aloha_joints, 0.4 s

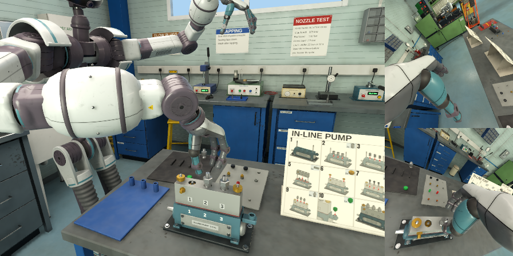R joints 78 58 -74 97 97 -56 -31, 685 -244 222, 0 0 -100, 45 89 0, 45, tips 21 25 153, 34 91 154, 9 91 154. L joints 105 61 -58 106 71 -105 52, 637 370 631, -1 0 -100, -96 -27 1, 119, tips 21 14 152, 30 -130 154, 6 -130 154. Torso joints 558. Base. Camera 873 -817 540, -36 88 -32, 93 37 -3
[1.841, 1.067, -1.020, 1.854, 1.235, -1.830, 0.900, 1.00, 0.021, 0.014, 0.152, 0.030, -0.130, 0.154, 0.006, -0.130, 0.154, 1.362, 1.011, -1.293, 1.695, 1.686, -0.981, -0.543, 0.38, 0.021, 0.025, 0.153, 0.034, 0.091, 0.154, 0.009, 0.091, 0.154, 0.558, 0.000, 0.000, 0.000]

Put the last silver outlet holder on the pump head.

[1.842, 1.067, -1.020, 1.854, 1.236, -1.830, 0.899, 1.00, 0.021, 0.014, 0.152, 0.030, -0.130, 0.154, 0.006, -0.130, 0.154, 1.382, 0.950, -1.325, 1.784, 1.621, -0.980, -0.445, 0.39, 0.021, 0.025, 0.153, 0.034, 0.091, 0.154, 0.009, 0.092, 0.154, 0.558, 0.000, 0.000, 0.000]
